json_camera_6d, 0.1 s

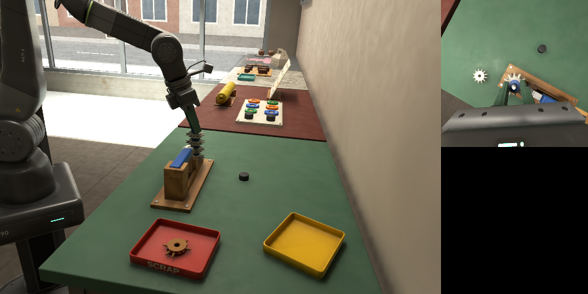R -73 -58 896, 28 83 49, 39 37 -84, 24. Base. Camera 1277, 4 -92 -38
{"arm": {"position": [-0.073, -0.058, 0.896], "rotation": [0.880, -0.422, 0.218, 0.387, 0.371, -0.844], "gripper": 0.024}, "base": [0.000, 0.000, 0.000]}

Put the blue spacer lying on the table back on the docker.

{"arm": {"position": [-0.073, -0.057, 0.896], "rotation": [0.880, -0.422, 0.217, 0.387, 0.371, -0.844], "gripper": 0.018}, "base": [0.000, 0.000, 0.000]}
